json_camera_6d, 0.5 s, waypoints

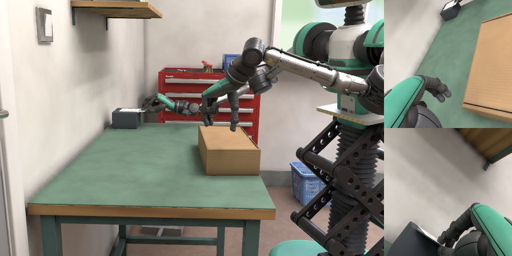R -214 -86 1660, -89 43 13, -45 -87 -20, 0, tips 15 36 125, 23 50 126, 6 51 125, -10 40 63, -21 40 57. L 78 -12 996, -2 97 22, 71 17 -68, 70, tips 15 -4 124, 24 -89 125, 6 -89 125, -10 -41 66, -22 -39 60. Base. Camera 1152, 2 -97 -22
{"right": {"position": [-0.214, -0.086, 1.660], "rotation": [-0.026, 0.240, -0.971, -0.451, -0.869, -0.203], "gripper": 0.000, "thumb": [0.015, 0.036, 0.125], "index": [0.023, 0.050, 0.126], "middle": [0.006, 0.051, 0.125], "ring": [-0.010, 0.040, 0.063], "little": [-0.021, 0.040, 0.057]}, "left": {"position": [0.078, -0.012, 0.996], "rotation": [0.703, -0.143, 0.696, 0.710, 0.174, -0.682], "gripper": 0.070, "thumb": [0.015, -0.004, 0.124], "index": [0.024, -0.089, 0.125], "middle": [0.006, -0.089, 0.125], "ring": [-0.010, -0.041, 0.066], "little": [-0.022, -0.039, 0.060]}, "base": [0.000, 0.000, 0.000]}

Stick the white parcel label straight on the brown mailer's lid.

{"right": {"position": [-0.214, -0.084, 1.661], "rotation": [-0.025, 0.241, -0.970, -0.455, -0.867, -0.203], "gripper": 0.000, "thumb": [0.016, 0.046, 0.122], "index": [0.023, 0.046, 0.125], "middle": [0.005, 0.049, 0.123], "ring": [-0.010, 0.041, 0.058], "little": [-0.021, 0.040, 0.053]}, "left": {"position": [0.077, -0.012, 0.996], "rotation": [0.703, -0.143, 0.696, 0.710, 0.173, -0.682], "gripper": 0.070, "thumb": [0.015, -0.004, 0.124], "index": [0.024, -0.089, 0.125], "middle": [0.006, -0.089, 0.125], "ring": [-0.010, -0.041, 0.066], "little": [-0.021, -0.039, 0.060]}, "base": [0.000, 0.000, 0.000]}
